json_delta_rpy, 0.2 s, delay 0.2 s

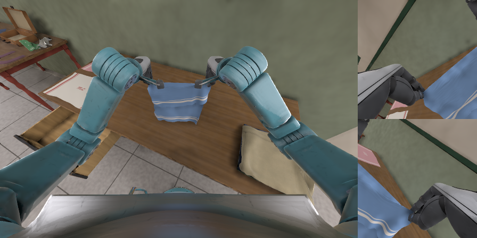R 518 -119 1102, 33 0 -94, 94 0 33, 0, tips 16 31 123, 21 45 124, 4 43 123. L 518 116 1102, 34 0 -94, -94 0 -34, 0, tips 14 -41 123, 22 -47 125, 5 -43 123. Base. Head 0 55. Camera 125 -1 1400, 57 0 -82, 0 -100 0

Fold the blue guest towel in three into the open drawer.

{"base": {"forward": -6.4, "left": 29.5, "turn_left": -0.8}}
